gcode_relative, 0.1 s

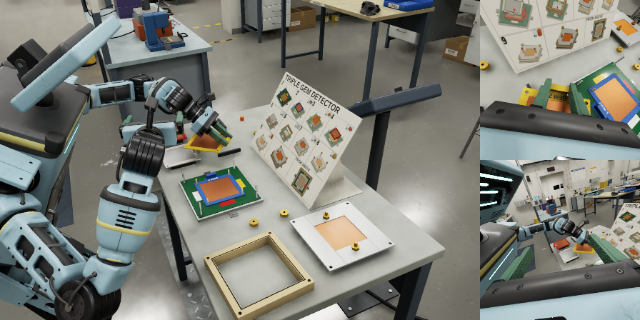R 429 -141 335, 2 100 -10, 100 -3 -1, 110. L 613 145 92, 70 -31 -65, -41 -91 -1, 33. Base. Camera 554 -1004 749, 7 84 -54, 99 -12 -5

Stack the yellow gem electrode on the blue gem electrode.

T2 G91 G1 X2.5 Y-16.2 Z-0.1 A0.0 B0.0 C4.1 S0.0
